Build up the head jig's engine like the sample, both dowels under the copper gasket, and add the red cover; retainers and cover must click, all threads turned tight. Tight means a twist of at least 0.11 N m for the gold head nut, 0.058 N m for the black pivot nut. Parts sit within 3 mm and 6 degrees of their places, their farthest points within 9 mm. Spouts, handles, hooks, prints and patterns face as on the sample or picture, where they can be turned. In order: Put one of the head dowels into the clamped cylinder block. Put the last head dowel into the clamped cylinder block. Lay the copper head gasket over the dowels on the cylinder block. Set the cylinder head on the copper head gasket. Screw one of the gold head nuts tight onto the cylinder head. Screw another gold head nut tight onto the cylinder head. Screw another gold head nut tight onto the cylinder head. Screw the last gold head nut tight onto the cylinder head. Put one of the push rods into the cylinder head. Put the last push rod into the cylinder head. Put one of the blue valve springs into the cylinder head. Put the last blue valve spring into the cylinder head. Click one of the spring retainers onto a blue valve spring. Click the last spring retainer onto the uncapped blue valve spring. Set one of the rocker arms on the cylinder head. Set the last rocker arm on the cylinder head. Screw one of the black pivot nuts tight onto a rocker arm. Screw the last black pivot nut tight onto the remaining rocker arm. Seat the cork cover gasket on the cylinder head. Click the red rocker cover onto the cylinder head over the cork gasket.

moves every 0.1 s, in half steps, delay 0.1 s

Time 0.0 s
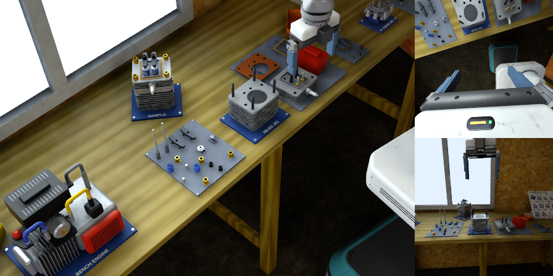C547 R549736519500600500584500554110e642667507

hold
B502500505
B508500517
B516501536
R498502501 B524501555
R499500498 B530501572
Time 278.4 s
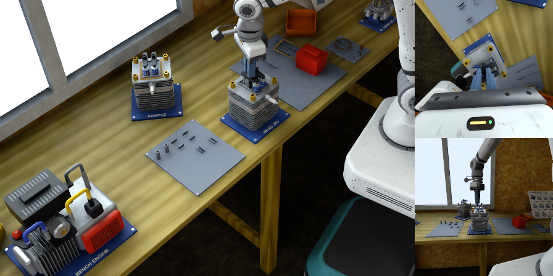C547 R514769548500600500488500599009e597671530

R501500498500608500500
R501500498500608500500
R501500498500608500500
R501500498500610500500
R501500498500610500500
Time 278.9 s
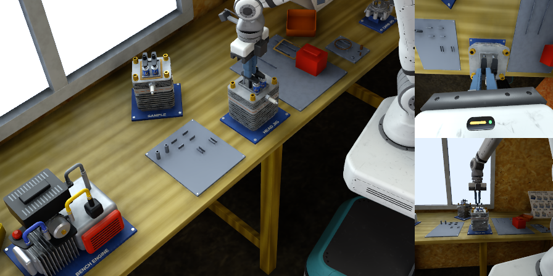C547 R514769548500600500578500563009e597671530

R501500498498608499500
R501500498498608499500
R501500498500610500500
R501500498500602500500
R500500500500564500500
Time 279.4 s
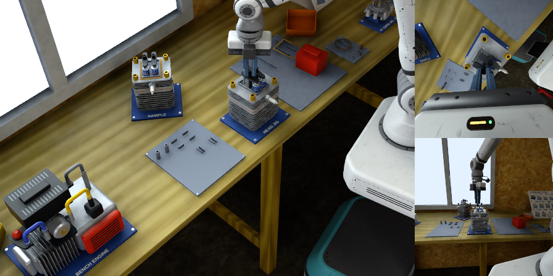C547 R514769548500600500595500468010e597671530

R500500500500524500500
hold
R500500500500502500500
hold
hold
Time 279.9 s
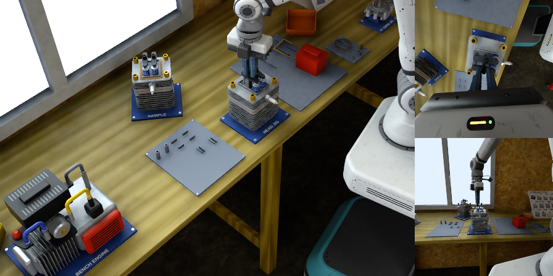C547 R514769548500600500587500451010e597671530

R500500500500500500510
R500500500500500500505
hold
hold
hold
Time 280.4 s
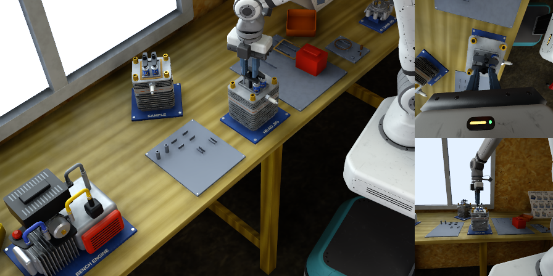C547 R514769548500600500587500451015e597671530

hold
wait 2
R501488502500500500540
R506476508500498500540
R516472532500490500540
R529478559502480501540
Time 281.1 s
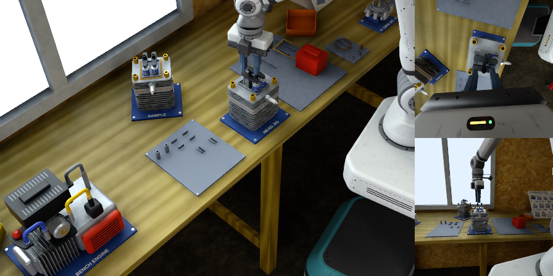C547 R515765551500600500588500453036e599671530

R539492580501468502539
R546504591501458502500
R547518593504454501500
R545530593504454501500
R544540590504454501500
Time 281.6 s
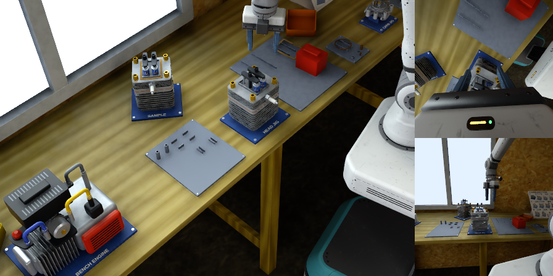C547 R527768574498600501599502488069e604670534

R543548586504454501500
R541552585504454501500
R541552585506454500500
R541552585506454500500
R542550583506454500500
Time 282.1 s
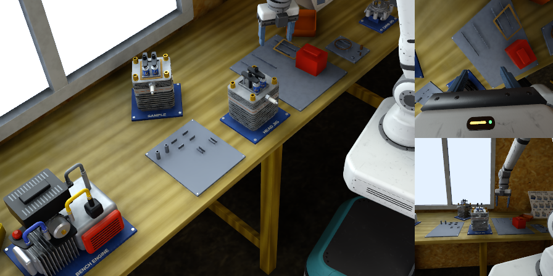C547 R538781598496600503595503531075e601672544

R542552583506456500500
R541552585504456499500
R540554583504454499500
R537558578506454500500
R527566558506462500500
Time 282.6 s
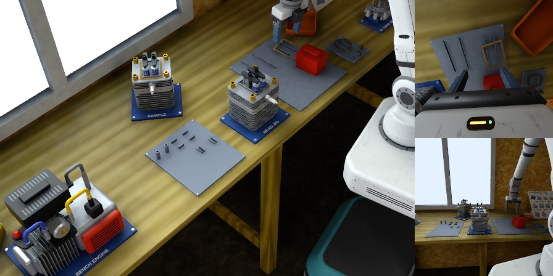C547 R549796620494600505574501567075e597678559

R517572534504470499500
R508558515502482501500
R503536505502494501500
R500516500
hold
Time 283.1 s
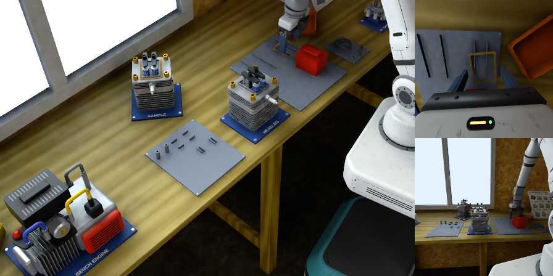C547 R552809624493600506564500577075e593683568

hold
hold
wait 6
R500508500498500499500
R498516499
R498520501499500498500
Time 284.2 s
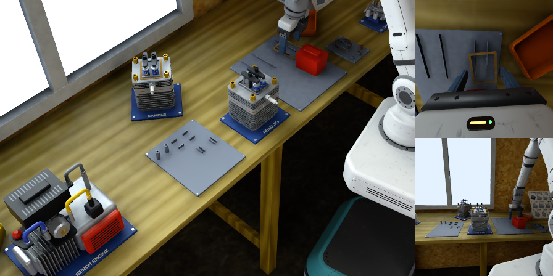C547 R552810624493600505564500577075e592683569

R498516501
R500510500
hold
hold
R500500500500500500490
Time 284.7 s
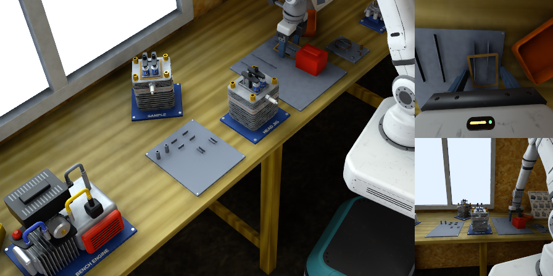C547 R551813624494600505564500577075e591685570

hold
hold
R500498500
hold
hold
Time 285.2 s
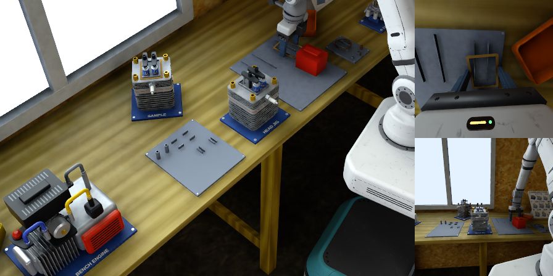C547 R551813624494600505564500577065e591685570

hold
R500490500
R500478500
R499460496
R497442489
R487424473498502499500
